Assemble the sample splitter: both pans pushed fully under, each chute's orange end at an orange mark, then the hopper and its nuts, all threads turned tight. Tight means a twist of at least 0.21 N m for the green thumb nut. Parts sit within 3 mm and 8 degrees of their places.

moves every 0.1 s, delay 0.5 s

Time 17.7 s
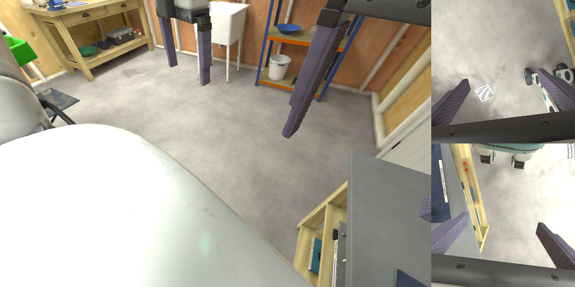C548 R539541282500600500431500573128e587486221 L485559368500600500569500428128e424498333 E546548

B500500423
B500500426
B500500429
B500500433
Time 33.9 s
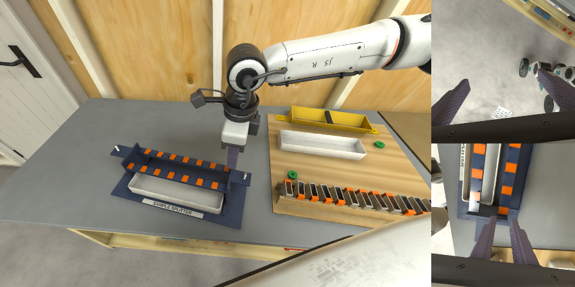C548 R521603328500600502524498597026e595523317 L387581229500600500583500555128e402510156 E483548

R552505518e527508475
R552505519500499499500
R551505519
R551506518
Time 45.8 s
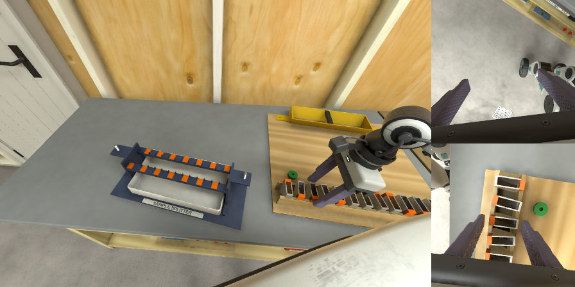C548 R575621312483598503516500599068e639546256 L387581229500600500583500555128e402510155 E483548

hold
R500500501500500500460
R500500500500500500490
R500497500500500500490
R500482500500500500490
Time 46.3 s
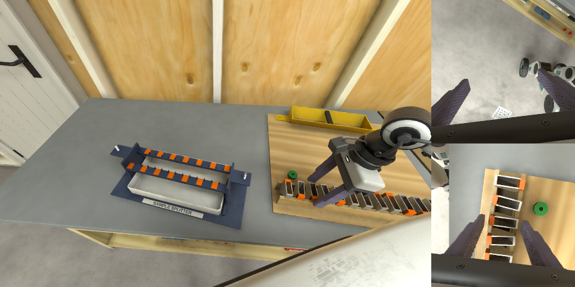C548 R575621312483598503516500599065e639546256 L387581229500600500583500555128e402510156 E483548

R499465501
R498454501
R495449503e498499514
R485453509
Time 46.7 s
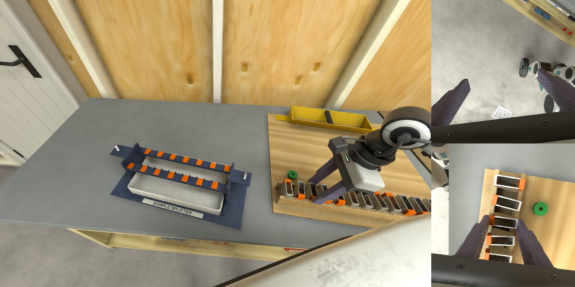C548 R575620312483598503516500599051e639546256 L387581229500600500583500555128e402510156 E483548

R474463515499501500500
R462478516
R452491515500501500500
R447497513
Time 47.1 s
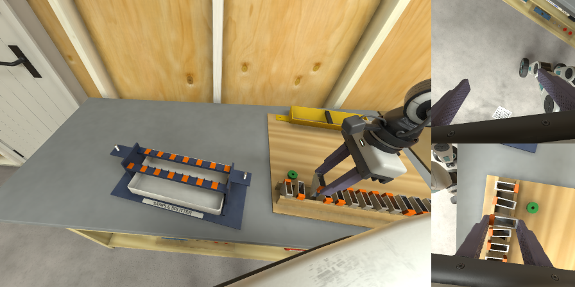C548 R574601313483598503516499599051e639546258 L387581229500600500583500555128e402510156 E483548

R445498511501501501500
R445498510e465472545
R446497509500502501500e461473541
R446497509e457478538
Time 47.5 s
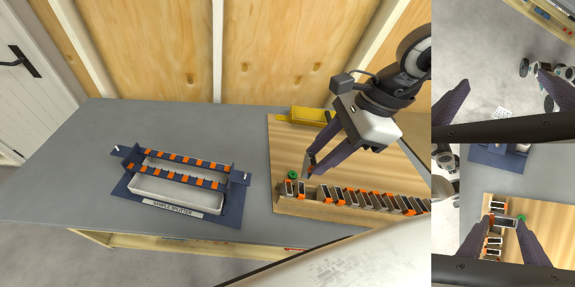C548 R559591319484599502518500598051e633534279 L387581229500600500583500555128e402510156 E483548

R445498509e455482534
R445498509501501501500
R446497508
R446497508500501501500
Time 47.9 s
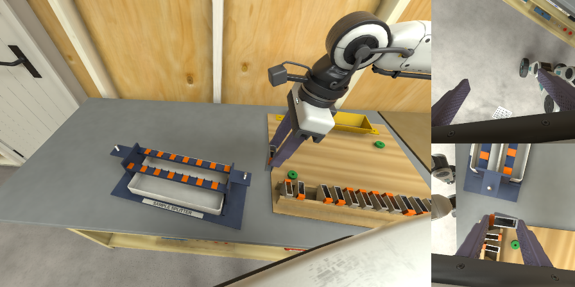C548 R535589324484599503519500598051e617521300 L387581229500600500583500555128e402510156 E483548

R445497508500502502500
R445497508e449493513
R446497509501501501500
R446498509
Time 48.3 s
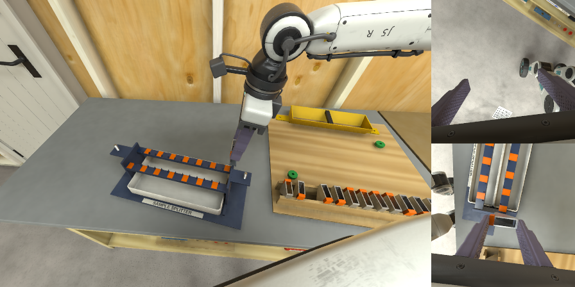C548 R508588328484599503521500598051e596514314 L387581229500600500583500555128e402510156 E483548

R446498509501501501500
R446497509501501501500
R446497508501501501500
R446499509501502501500
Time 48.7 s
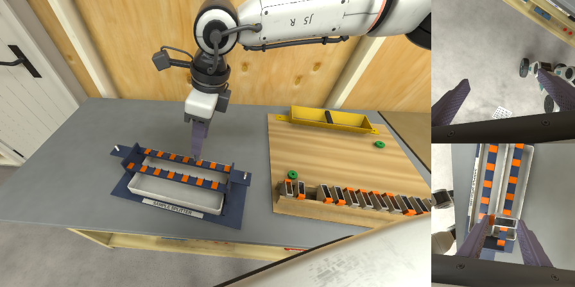C548 R484587331484599503523501597051e572512321 L387581229500600500583500555128e402510156 E483548

R448502509
R459511508
R471518506
R486513505
